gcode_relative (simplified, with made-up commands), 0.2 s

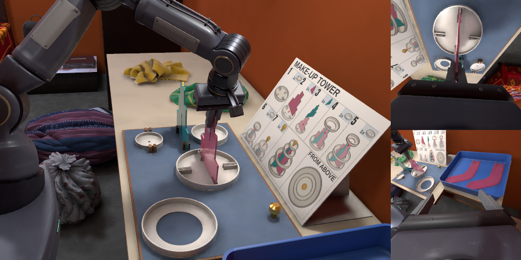R 354 -364 275, 66 54 -52, 58 -81 -11, 110. L 530 270 165, -4 40 -92, -100 -10 0, 4. Camera 348 -528 600, 15 86 -49, 99 -15 5

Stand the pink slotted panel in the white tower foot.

T2 G91 G1 X0.0 Y0.0 Z0.0 A0.0 B0.0 C0.0 S21.8
